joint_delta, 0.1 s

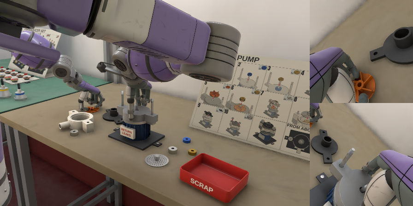R joints 81 29 -93 105 34 -65 68, 469 1 95, 0 0 -100, 94 34 0, 79, tips 15 2 125, 23 97 127, 7 95 125, -10 40 63. L joints 82 52 -108 76 55 -22 43, 539 302 1, 0 0 -100, -98 17 1, 21, tips 17 -22 107, 17 -72 108, 6 -44 73, -10 -41 65. Torso joints 521. Base. Camera -167 -525 416, 77 55 -33, 59 -81 3

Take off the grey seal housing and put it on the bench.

R516504512516521482493485t501528498i500492501m499484499r500500497 L520518503531509478493499t500500500i500500500m500500500r500500500 B500500500
